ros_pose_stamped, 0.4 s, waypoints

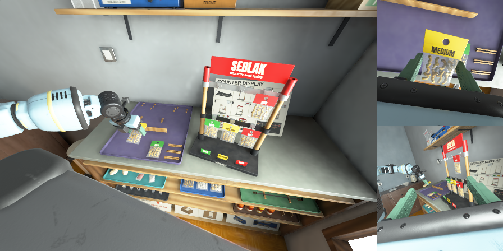R 362 -366 293, 40 90 19, 91 -40 -1, 101. L 451 425 131, 33 3 -94, 14 -99 2, 67. Base. Head 21 42. Camera 111 30 584, 69 26 -67, 35 -94 0
right_pose: {position: {x: 0.3616, y: -0.3658, z: 0.2934}, orientation: {x: -0.536, y: -0.347, z: -0.644, w: 0.422}}
right_gripper: {position: 0.1010}
left_pose: {position: {x: 0.4507, y: 0.4250, z: 0.1309}, orientation: {x: -0.983, y: -0.071, z: -0.167, w: 0.001}}
left_gripper: {position: 0.0670}
base: {forward: 0.0000, left: 0.0000, turn_left: 0.000}
head: {pan: 0.362, tilt: 0.734}

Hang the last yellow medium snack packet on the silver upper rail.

right_pose: {position: {x: 0.3617, y: -0.3658, z: 0.2935}, orientation: {x: -0.536, y: -0.347, z: -0.644, w: 0.422}}
left_pose: {position: {x: 0.4619, y: 0.2964, z: 0.2008}, orientation: {x: -0.940, y: -0.053, z: -0.338, w: -0.003}}
left_gripper: {position: 0.0570}
